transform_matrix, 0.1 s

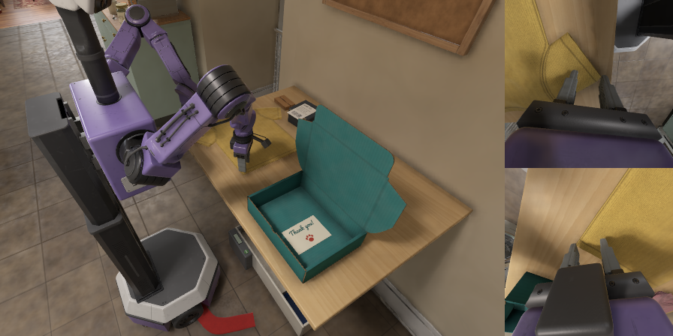R 403 -156 35, 0 0 -100, 71 71 0, 42. L 322 114 35, 0 0 -100, -96 26 0, 41. Base. Camera 18 -839 795, 37 60 -71, 85 -53 0
right matrix: -0.707 0.708 -0.001 0.403 0.708 0.707 0.000 -0.156 0.001 -0.001 -1.000 0.035; gripper: 0.042
left matrix: -0.263 -0.965 -0.002 0.322 -0.965 0.263 0.000 0.114 0.001 0.002 -1.000 0.035; gripper: 0.041
base: 0.000 0.000 0.000

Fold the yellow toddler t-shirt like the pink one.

right matrix: -0.707 0.707 0.002 0.403 0.707 0.707 0.002 -0.156 0.000 0.003 -1.000 0.022
left matrix: -0.262 -0.965 -0.001 0.322 -0.965 0.262 0.000 0.114 0.000 0.001 -1.000 0.021
